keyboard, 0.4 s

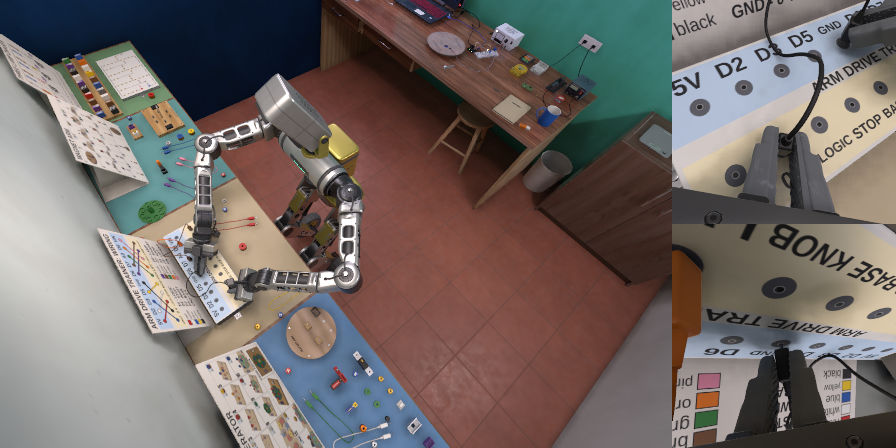R -438 1178 396, -13 67 -74, 99 1 -16, 11. L -308 1183 330, -70 72 4, 5 0 100, 11. Base. Camera 1245, 7 88 47, 100 -8 0

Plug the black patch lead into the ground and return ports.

R> f9 s1 k1 x11 L> d2 r7 w1 l2 x11
